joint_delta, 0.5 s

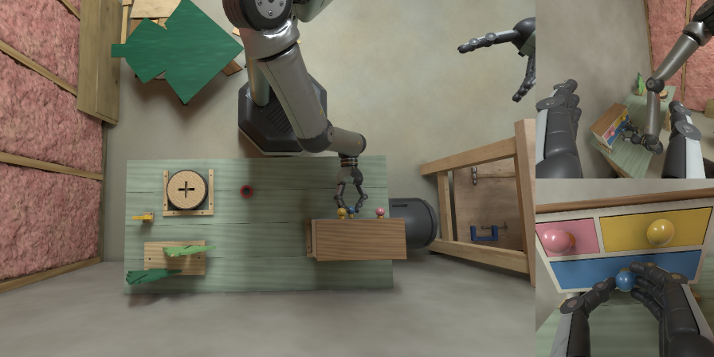R joints 48 11 -119 52 -38 -104 -89, 577 -284 86, 72 -69 0, -69 -72 0, 24, tips 0 -20 144, 23 15 145, 0 22 147, -23 15 145. L joints 45 43 -24 105 -64 39 127, 498 54 558, -13 -99 -7, -94 14 -32, 126, tips 0 76 145, 23 -74 147, 0 -74 147, -23 -74 147. Torso joints 936. Base. Camera 376 -503 1190, -7 8 -99, 70 71 0

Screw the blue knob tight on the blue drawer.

R525527414563789496931485t500507497i500500500m500492498r500500500 L500500500501500499501500 B500500500
